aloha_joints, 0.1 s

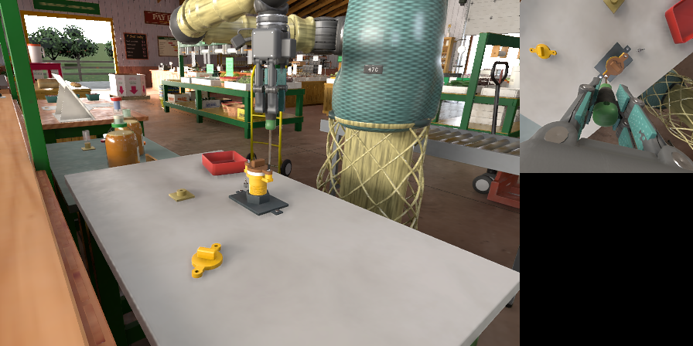R joints 91 40 94 105 -88 -94 152, 729 -113 248, 0 1 -100, -100 -5 0, 28. Torso joints 704. Camera 1374 209 331, -84 -45 -32, -48 88 2
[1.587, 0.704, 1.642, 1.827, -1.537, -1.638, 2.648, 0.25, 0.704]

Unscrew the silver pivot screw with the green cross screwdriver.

[1.582, 0.701, 1.643, 1.822, -1.542, -1.645, 2.280, 0.13, 0.702]
